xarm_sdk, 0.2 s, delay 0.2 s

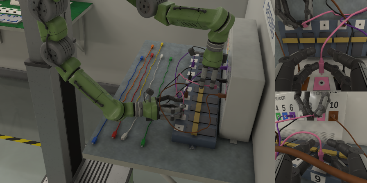R 474 -141 82, 94 33 1, 33 -94 4, 23, tips 18 -19 147, 18 20 147, -18 10 146, -18 -12 145. L 560 -83 168, -4 0 -100, 5 100 0, 23, tips 18 20 146, 18 -19 146, -18 -10 146, -18 12 146. Base. Camera 536 -1161 816, -19 81 -55, 97 24 2
right.set_servo_cartesian([473.8, -140.8, 82.4, 78.0, -87.8, 121.4])
right.set_gripper_position(155)
right.move_thumb(18.1, -19.1, 147.1)
right.move_index(18.4, 19.9, 146.7)
right.move_middle(-18.4, 9.7, 145.5)
right.move_ring(-18.4, -11.8, 144.8)
left.set_servo_cartesian([559.6, -83.0, 167.9, -179.7, -2.2, 177.0])
left.set_gripper_position(153)
left.move_thumb(18.1, 19.8, 146.4)
left.move_index(18.4, -18.9, 146.4)
left.move_middle(-18.4, -9.6, 146.0)
left.move_ring(-18.4, 11.9, 145.9)
base.move(0.0, 0.0, 0.0)

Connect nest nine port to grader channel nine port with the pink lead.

right.set_servo_cartesian([474.5, -140.8, 76.8, 79.2, -87.8, 120.2])
right.set_gripper_position(154)
right.move_thumb(18.1, -19.2, 147.1)
right.move_index(18.4, 19.9, 147.2)
right.move_middle(-18.4, -40.1, 100.6)
right.move_ring(-18.4, 37.8, 101.5)
left.set_servo_cartesian([559.3, -83.0, 168.2, -179.7, -2.2, 177.0])
left.set_gripper_position(155)
left.move_thumb(18.1, 19.9, 146.4)
left.move_index(18.4, -19.2, 146.5)
left.move_middle(-18.4, 41.7, 98.7)
left.move_ring(-18.4, -39.5, 100.3)
base.move(-0.1, 0.0, 0.0)
